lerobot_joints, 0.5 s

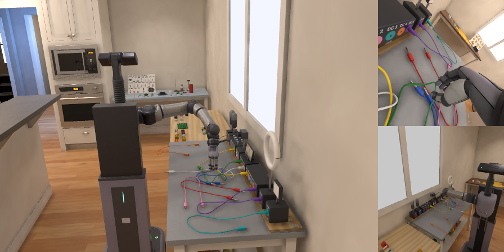R joints 112 72 -96 95 65 -43 39, -245 -523 897, 0 -5 -100, -97 24 -1, 15, tips 13 26 104, 18 53 105, 3 55 105, -10 57 102. Torso joints 749. Base. Camera -1713 -326 1582, 96 -4 -29, -5 -100 -4
{"j1.pos": 111.6, "j2.pos": 72.3, "j3.pos": -96.4, "j4.pos": 95.2, "j5.pos": 64.6, "j6.pos": -42.9, "j7.pos": 38.5, "grip.pos": 19, "thumb_x.pos": 13.2, "thumb_y.pos": 26.5, "thumb_z.pos": 103.6, "index_x.pos": 17.8, "index_y.pos": 53.4, "index_z.pos": 104.7, "middle_x.pos": 3.3, "middle_y.pos": 55.1, "middle_z.pos": 104.9, "ring_x.pos": -10.3, "ring_y.pos": 56.7, "ring_z.pos": 102.2, "t1.pos": 749.4, "forward.pos": 0.0, "left.pos": 0.0, "turn_left.pos": 0.0}

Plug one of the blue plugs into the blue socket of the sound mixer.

{"j1.pos": 124.4, "j2.pos": 74.5, "j3.pos": -107.1, "j4.pos": 103.1, "j5.pos": 110.3, "j6.pos": -41.3, "j7.pos": -34.0, "grip.pos": 26, "thumb_x.pos": 12.9, "thumb_y.pos": 22.7, "thumb_z.pos": 104.4, "index_x.pos": 17.9, "index_y.pos": 56.2, "index_z.pos": 105.4, "middle_x.pos": 3.3, "middle_y.pos": 56.0, "middle_z.pos": 105.1, "ring_x.pos": -10.4, "ring_y.pos": 56.6, "ring_z.pos": 102.3, "t1.pos": 749.4, "forward.pos": 0.0, "left.pos": -0.1, "turn_left.pos": 0.0}
